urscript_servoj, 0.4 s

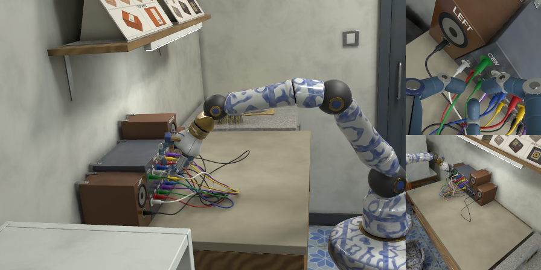R joints -42 27 -29 74 7 42 78, 684 217 165, 64 9 -76, 40 -89 23, 25, tips 0 -20 132, 18 10 132, -18 10 133. Torso joints 380. Base. Camera 84 1413 687, 35 -89 -30, -93 -34 -8
servoj([-0.7255, 0.4778, -0.5018, 1.2843, 0.1262, 0.7307, 1.3611])
rq_move(211)
set_thumb([0.000, -0.020, 0.132])
set_index([0.018, 0.010, 0.132])
set_middle([-0.018, 0.010, 0.133])
set_torso([0.380])
set_base([0.000, 0.000, 0.0000])

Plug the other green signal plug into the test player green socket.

servoj([-0.7290, 0.4720, -0.5041, 1.2838, 0.1229, 0.7393, 1.3634])
rq_move(210)
set_base([0.000, 0.000, -0.0001])
